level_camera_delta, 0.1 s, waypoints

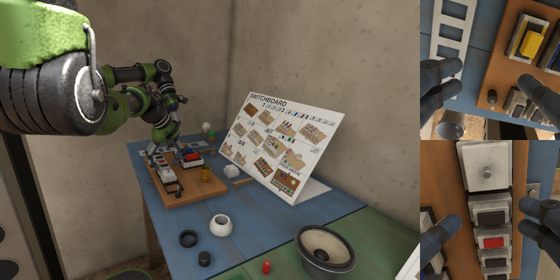R -142 344 654, -8 99 8, -89 -4 -46, 52, tips 0 -35 145, 12 34 146, -12 34 146. L -152 289 843, 0 100 0, 61 0 -79, 51, tips 0 35 145, 12 -33 147, -12 -33 147. Base. Camera 1226, 1 36 93, 100 -3 0

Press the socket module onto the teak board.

R520478504501501500503t500498500i500503500m500503500 L500500500500500500501t500500500i500501500m500501500 B501499500
